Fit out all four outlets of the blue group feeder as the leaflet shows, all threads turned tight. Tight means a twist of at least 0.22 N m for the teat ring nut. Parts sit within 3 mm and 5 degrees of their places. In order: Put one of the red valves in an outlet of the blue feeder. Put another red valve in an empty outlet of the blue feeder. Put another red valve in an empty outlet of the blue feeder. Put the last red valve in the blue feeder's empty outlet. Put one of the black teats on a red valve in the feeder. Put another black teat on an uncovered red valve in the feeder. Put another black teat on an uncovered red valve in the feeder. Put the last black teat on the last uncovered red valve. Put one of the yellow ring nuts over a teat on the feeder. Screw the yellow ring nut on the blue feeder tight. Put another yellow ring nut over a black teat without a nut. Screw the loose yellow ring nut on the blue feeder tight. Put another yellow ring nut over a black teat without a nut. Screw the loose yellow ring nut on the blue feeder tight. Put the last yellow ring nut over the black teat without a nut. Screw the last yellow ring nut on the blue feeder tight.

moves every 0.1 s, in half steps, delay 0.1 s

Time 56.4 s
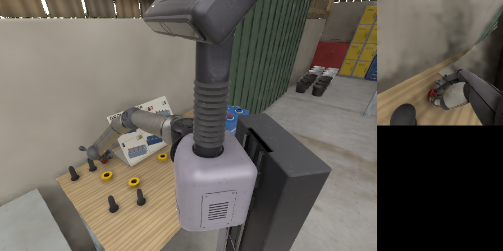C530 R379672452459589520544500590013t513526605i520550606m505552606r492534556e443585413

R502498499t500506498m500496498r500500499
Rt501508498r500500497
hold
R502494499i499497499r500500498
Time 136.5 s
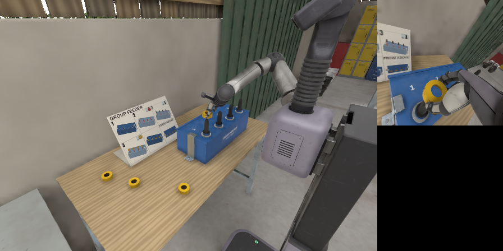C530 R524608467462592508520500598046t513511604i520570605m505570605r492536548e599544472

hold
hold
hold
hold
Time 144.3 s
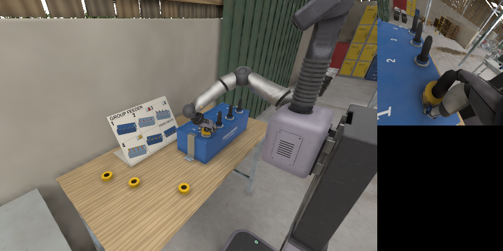C530 R524634466496593538599501510059t513504604i520575606m505575605r492534555e562555460

R507498502502366499500
R505498503502368499500
R504498505502368499500
R501500504499368498500
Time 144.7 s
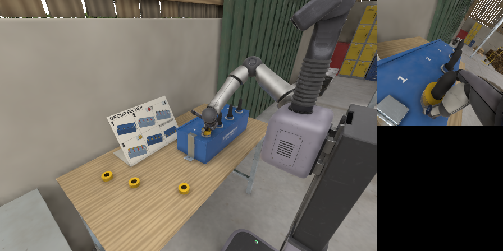C530 R524634467469592523560500580059t513504604i520575606m505575605r492534555e573545463

R501498504500366500500
R500498503500368500500e630498541
R498498501501370502500
R495498504501372502500
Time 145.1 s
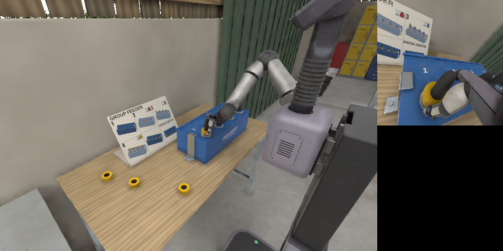C530 R524634467463593493482501598059t513503604i520575606m505575605r492534555e593541469

R495498504503380500500
R494498505503388500500
R493498504500392500500
R493498501500390500500
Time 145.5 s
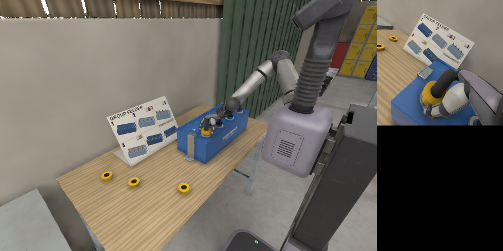C530 R523634467477593470420499560059t513504604i520575606m505575605r492534555e606542471

R493500498500382500500
R493498495500374500500
R495500494499370498500e413546506
R496498493500368497500e394548496
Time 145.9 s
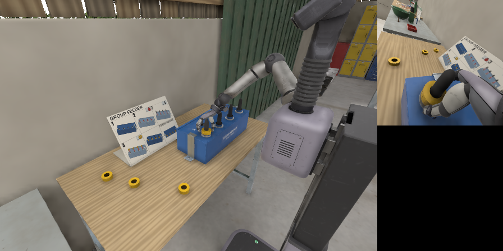C530 R523634467502593463400499492059t513504604i520575606m505575605r492534555e599546473

R495498491499368498500e383552484
R495496488500368500500
R498498489499368498500
R498496489500368500500
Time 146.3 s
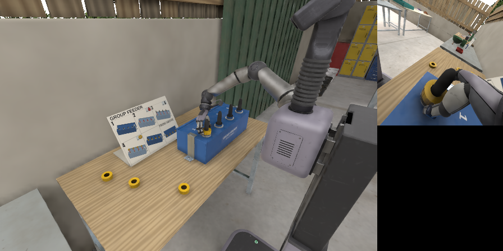C530 R523634467529593477438500422059t513504604i520575606m505575605r492534555e579555471

R501496489500368497500
R502496487502368499500
R504498489502368499500
R505496490500368500500
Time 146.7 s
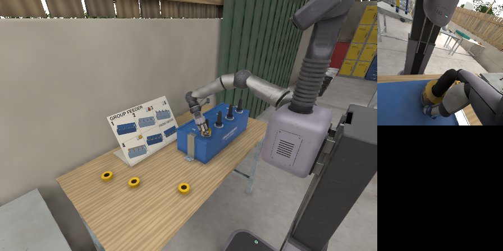C530 R523634466536593506515500401059t513504604i520575606m505575605r492534555e562562463

R506496492502368499500
R508496493502372499500
R506498495502382499500e498452473
R507498496499394498500
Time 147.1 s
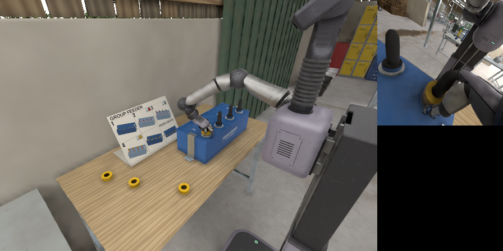C530 R523634466521593531582501443059t513504604i520575606m505575605r492534555e556557454

R506498498500412500500
R504498499500432500500
R503498497500458500500
hold
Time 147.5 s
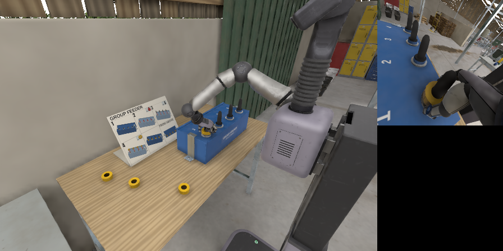C530 R524634466500593537600501498059t513504604i520575606m505575605r492534555e557549451

hold
hold
hold
hold
R502500499
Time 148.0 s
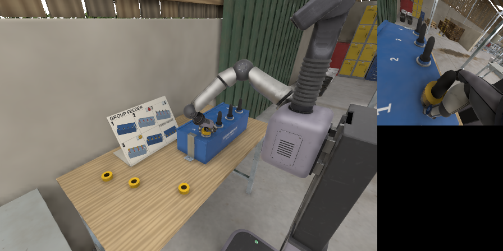C530 R524634466497593537600500506059t513504604i520575606m505575605r492534555e558548451

hold
R502500499
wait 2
R502498499500504500500t500505500i500497500m500495500
R502498499500506500500
R500498497500508500500t500505500i500497500m500495500
R499500498500512500500t500499500i500497500m500495500
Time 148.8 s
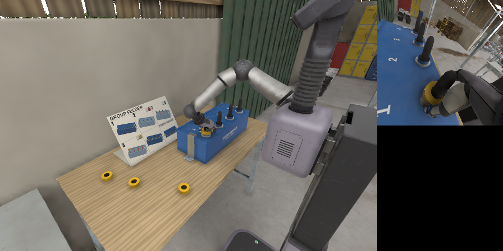C530 R524634466498593537600500504053t512506604i519572606m505571605r492534555e558548451

R499500498500528500500t500499500i500497500m500495500
R499500498500548500500i500497500m500495500
R496498498500572500500i500496500m500500499
R493500498500594500500i500496499
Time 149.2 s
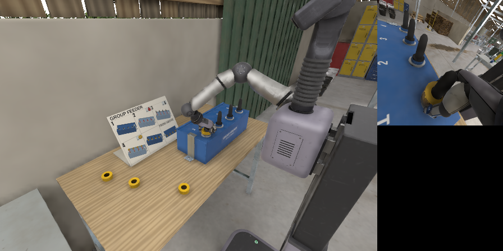C530 R524634466506593536599500483050t512505604i519569606m505567606r492534555e557550451

R493500501500612500500i500495500
R494500502500622500500t501504500i500498500m500498500
R494498505500628500500t501512500i500495500m500495500r500500498
R494498505500630500500t501519498i499491498m500491498
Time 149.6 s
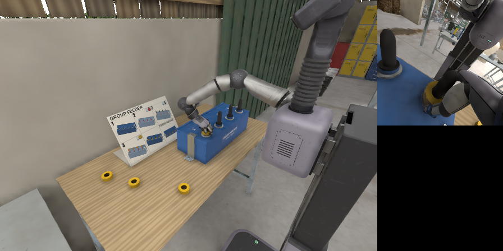C530 R524634466528593524565500424048t513507604i520567606m505568605r492534555e556559456

R494500505500632500500t501520498i499489498m500489498r500500498
R497500505500632500500r500500498
R498498507500632500500t501517498r500500498
R499498508498632501500r500500498
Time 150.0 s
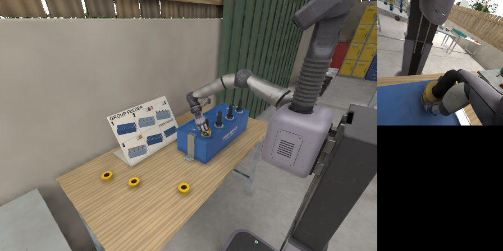C530 R523634466537593497490500401045t513510605i521567605m505568605r492534553e565561465

R502498509498632501500r500500498
R502498509500632500500
R504498507500634500500t499517497r500500498
R505498506501634502500
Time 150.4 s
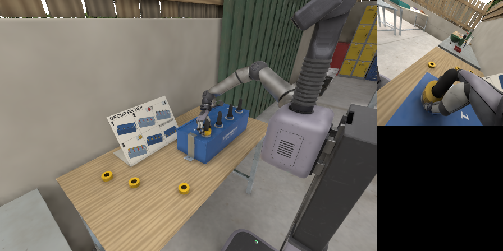C530 R523634466523593470421500439045t514510605i521567605m506568605r492534550e583553473

R507498505501632502500r500501498
R508498503501632502500
R508498503500630500500
R508498501502628499500t498519498m500491498r500501499
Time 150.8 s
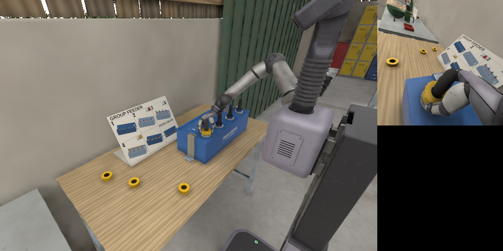C530 R523634466493592462401500517045t514508604i521566605m506567605r492535548e601545473

R510498499502628499500
R510498497502628499500
R510498497502628499500
R509498495502628499500
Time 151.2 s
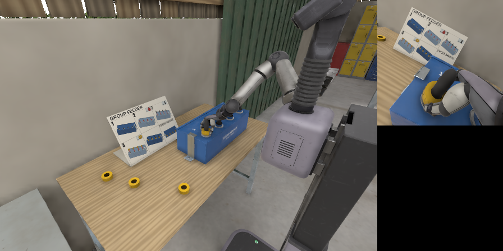C530 R523634467469592477443501582045t514508605i521565605m506566605r492536547e604542472

R508498493503630497500
R506498492503632497500t499521497i498493499m499493498e378514465
R505498490503632497500
R504498489502632499500
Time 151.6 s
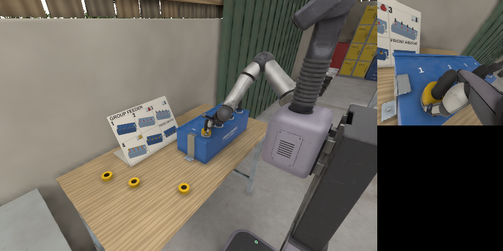C530 R523634467463593507520501598045t513507605i520564605m505565605r492536547e585543468

R501500489502630499500
R501500489502630499500
R498498489500632497500
R495498491499632498500
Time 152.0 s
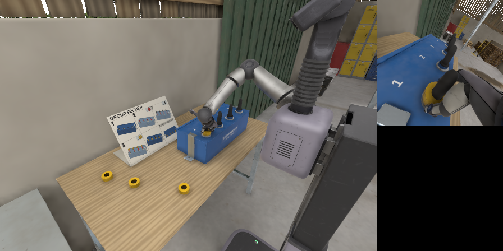C530 R524634467479592532585501552045t512507605i520565605m505566605r492536547e569549462

R493500492499632498500
R493500495500630500500
R493500495500630500500
R493500498500630500500
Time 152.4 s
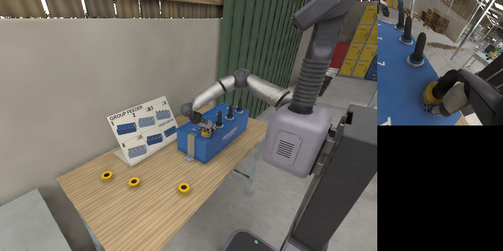C530 R524635466510593536596500473045t512508604i520566605m505567605r492536547e561560460

R493498501500630500500
R493498501500630500500
R493500504500630500500
R494500505500628500500t501518498i499490499m500490498e563518552
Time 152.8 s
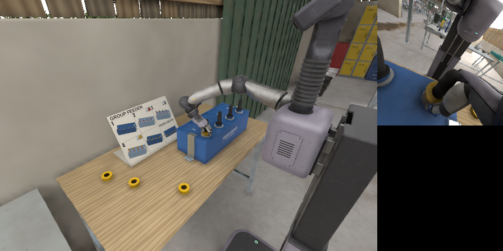C530 R524635466533593518547500412045t512509604i520566605m505567605r492536547e562568464

R497500505500618500500e583522560
R497500505498604501500e593526559
R497498505498586501500
R498498504500568500500e571510534
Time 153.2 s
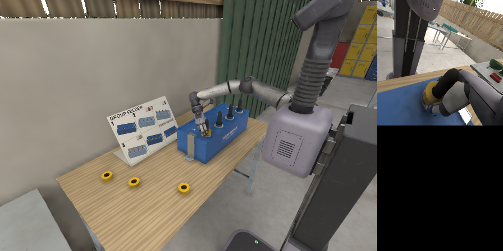C530 R523635466537593492479500402045t513509605i520567606m505568605r492536547e574572473

R498498504501542502500
R498498501501520502500
hold
hold
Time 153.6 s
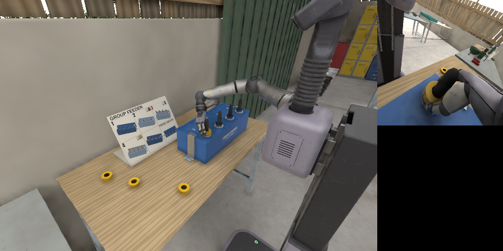C530 R523635466533593482455499411045t513510605i520567606m505568605r492536547e584573478

hold
R499500498500500500500
hold
hold
hold
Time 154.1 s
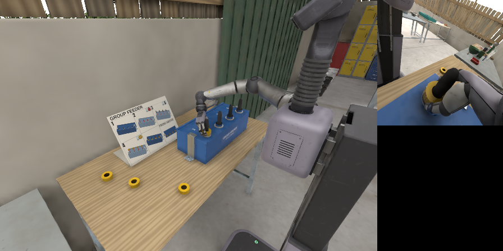C530 R523635466534592481454499411045t513510605i520567606m505568605r492536547e584573478

R498498501501500502500t500511499i499493499m500494499
R498498501504502502500t500502500i500499500m500499500
R498498501504504502500t500499500i500501500m500501500
Rt500497500i500502500m500502500
R499498498501482502500t500496500i500503500m500503500
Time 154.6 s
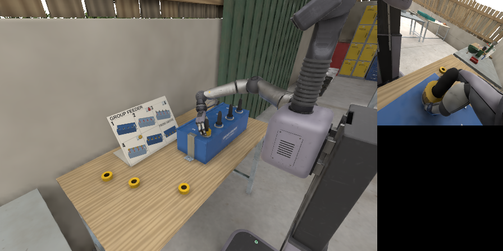C530 R523635466533593481452500412048t513509605i521568606m505570605r492536547e585573478

R499498496501456502500t500495500i499506500m500505500r500499501
R499500493501426502500t500497500i499506500m500505500r500499504
R498500491502406499500i499503500m500502500r500498505
R499500490502388499500r500499505
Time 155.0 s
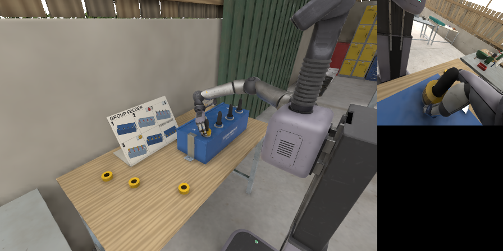C530 R523635466535593489472500404058t513504605i520575606m505575605r492535549e579573476

R501498489502376499500r500499504
R504496489500370500500
R505496490500368500500r500500502e454464458
R506496492502368499500e469440461
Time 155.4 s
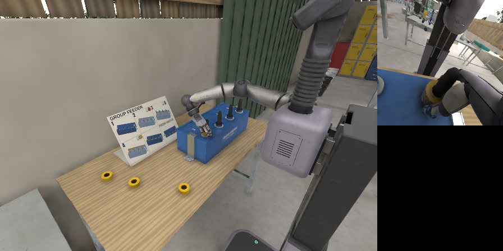C530 R523635466533593516543500410059t513504605i520575606m505575605r492534554e565574467

R508498493502368499500e476420460
R509498495502370499500e492420470
R510498499500370500500
R510498499500370500500
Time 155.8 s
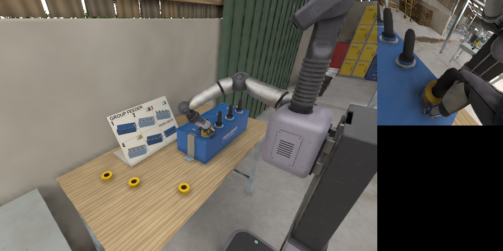C530 R523635466511593536595501470059t513504605i520575606m505575605r492534556e560562461

R510498502500370500500
R508498501502368499500
R507498502502368499500
R505498503502368499500
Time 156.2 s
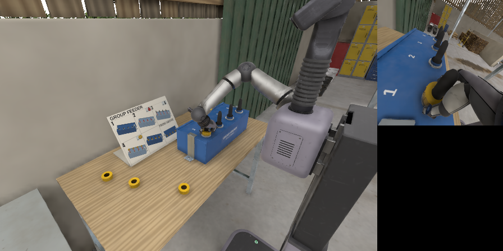C530 R524635467481592533587501548059t513504605i520575606m505575605r492534556e566551461

R504498505499370498500
R503498503499370498500t499501500
R500498503500370500500
R500498503501368502500
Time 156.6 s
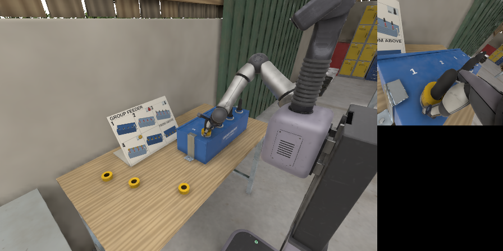C530 R524635467463593509525501597060t513503605i520575606m505575605r492534556e581543466

R498498504501368502500
R497498503503374500500
R495498504503380500500
R494498502501386502500
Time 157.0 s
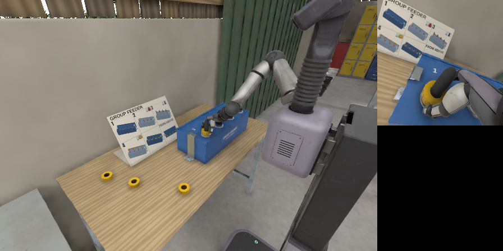C530 R524635467468593480447500585059t512504605i520575606m505575605r492534556e601542471

R494500502500390500500
R493500501500386500500
R493500498502380499500e461530513
R493498495502374499500
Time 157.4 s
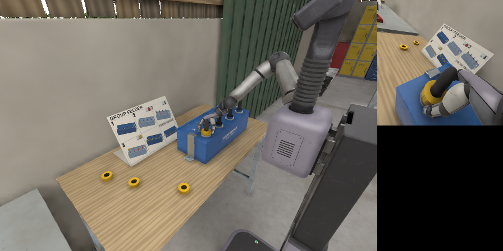C530 R523635467488593465405499531059t512504605i520575606m505575605r492534556e604544473

R495498494499372498500e413542506
R495498494499370498500e398548498
R495498491499370498500
R495498488499368498500
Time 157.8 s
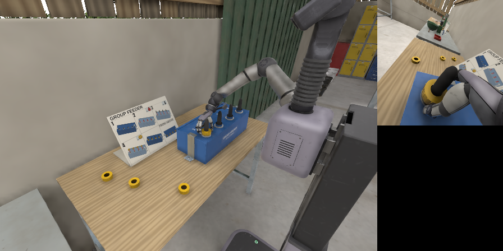C530 R523635467517593467411500454059t512504605i520575606m505575605r492534556e591551474

R498496489499368498500
R498496489500370500500
R501496489500374500500
R501496489502384499500
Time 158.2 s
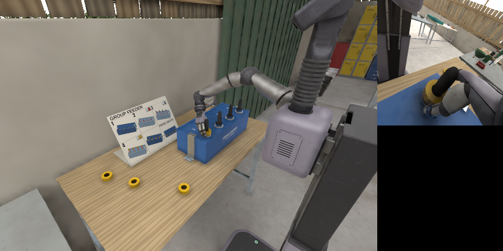C530 R523635467535593490473500404059t512504605i520575606m505575605r492534556e571561469

R502496490500398497500
R503498492500416497500
R503498495500434500500
R502498496500458500500
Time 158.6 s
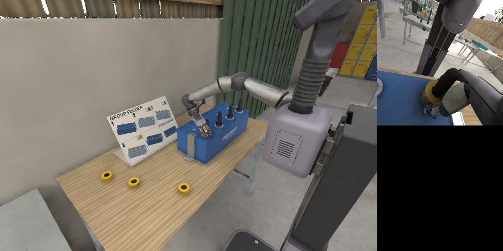C530 R523635466535593514537500407059t512504605i520575606m505575605r492534556e560564461

hold
hold
R502498499
hold
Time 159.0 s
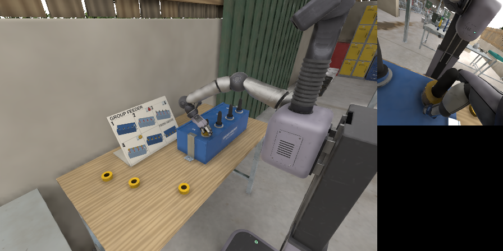C530 R523635466531593520554500416059t512504605i520575606m505575605r492534556e558563458

Rt500503500i500498500m500496500
R502498499500504500500t500504500m500495500
R500498497500506500500t500504500i500497500m500495500
R500500497500508500500t500504500m500495500
R500500497500512500500t500504500i500498500m500495500
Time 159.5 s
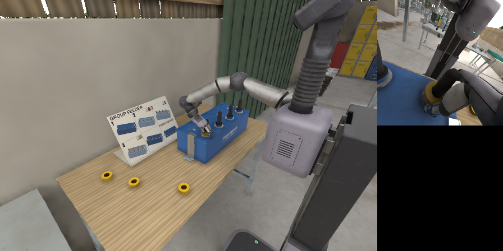C530 R523635466532593519552500415052t512507605i520573606m505571605r492534556e558563459

R500500500500528500500t500499500i500497500m500500499
R498498501500548500500
R500498503501574502500i500497500
R498498504501594502500i500497500
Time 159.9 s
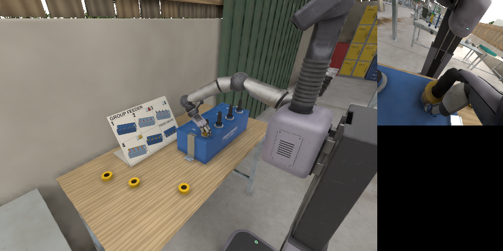C530 R523635466535593514538500408050t512507605i520570606m505570605r492534556e559564460

R500498506500614500500i500496500m500500501
R501498507498624501500t501504500i500499500m500498501
R501498507498632501500t501512499i499495499m500494499r500500498
R502498506498634501500t501519498i499491499m500491498
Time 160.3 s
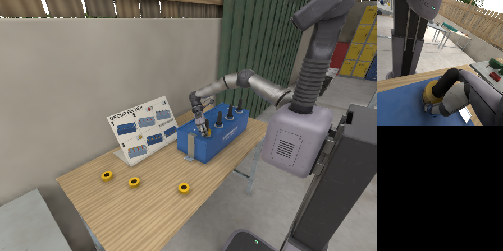C530 R523635466536593491475500403050t512508605i520569606m505570605r492534556e570561468

R502498506498634501500t501518498i499490499m500490498r500500497
R504498505498634501500t501520497i499488499m500488498
R505498503500634500500r500500498
R505498503500634500500t500520496r500500498
